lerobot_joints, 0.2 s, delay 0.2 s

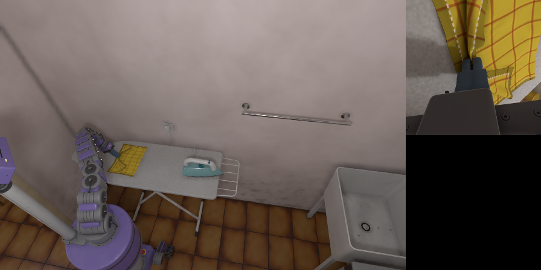R joints -14 29 -14 6 -23 31 49, 600 206 901, -4 -57 -82, -6 -82 57, 2. Torso joints 183. Base. Camera -303 -653 2419, 61 14 -78, 18 -98 -3
{"j1.pos": -13.6, "j2.pos": 29.1, "j3.pos": -13.7, "j4.pos": 6.1, "j5.pos": -22.9, "j6.pos": 31.1, "j7.pos": 48.6, "grip.pos": 2, "t1.pos": 183.5, "forward.pos": 0.0, "left.pos": 0.0, "turn_left.pos": 0.0}

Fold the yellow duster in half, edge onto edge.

{"j1.pos": -13.6, "j2.pos": 29.1, "j3.pos": -13.7, "j4.pos": 6.0, "j5.pos": -23.0, "j6.pos": 31.2, "j7.pos": 48.5, "grip.pos": 18, "t1.pos": 183.5, "forward.pos": 0.0, "left.pos": -0.1, "turn_left.pos": 0.0}
